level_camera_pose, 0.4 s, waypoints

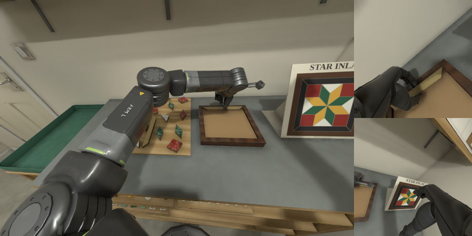R 408 63 278, 0 100 0, 58 1 81, 96, tips 15 -12 123, 21 106 124, 4 106 125, -13 107 122, -28 104 102. L 222 402 523, -4 100 0, -10 -1 -99, 22, tips 15 -28 124, 23 -64 125, 6 -65 125, -10 -43 56, -22 -41 51. Base. Head 36 35. Camera 1290, -6 66 75, 100 8 0
R602516320500600500558501581096t500500500i500500500m500500500r500500500l500500500 L556600381496600500490499401022t500500500i500500500m500500500r500500500l500500500 B500500500 E500500

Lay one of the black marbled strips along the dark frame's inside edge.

R602516320500600500558500581096 L556600382496600499490499401025t500501500i500497501r501501501l501500501
